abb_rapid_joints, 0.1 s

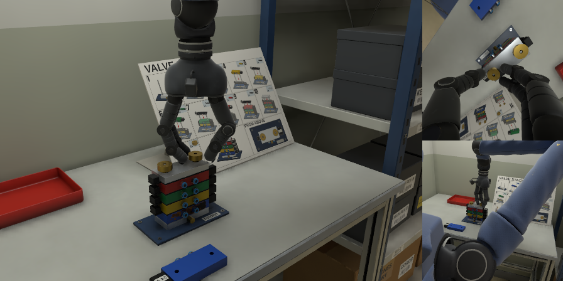R joints 144 35 -120 117 -75 39 132, 628 -178 139, 0 0 -100, 83 55 0, 29, tips 0 -26 176, 15 25 178, -15 25 178. Torso joints 413. Base. Camera 152 331 427, 61 -71 -36, -76 -65 0
MoveAbsJ [143.5,35.4,-119.6,117.3,-75.0,38.9,132.1], vmax, fine, tool0;
g_MoveTo 28.9;
Set_thumb [0.0,-26.5,176.5];
Set_index [15.2,24.8,178.0];
Set_middle [-15.2,25.0,177.6];
Set_torso [412.9];
Set_base [0.0,0.0,0.0];

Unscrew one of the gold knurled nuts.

MoveAbsJ [144.7,34.9,-121.3,117.4,-73.4,39.4,132.3], vmax, fine, tool0;
g_MoveTo 19.6;
Set_thumb [0.0,-21.5,176.5];
Set_index [15.2,19.8,178.0];
Set_middle [-15.2,21.0,177.6];
Set_base [0.0,-0.1,0.0];
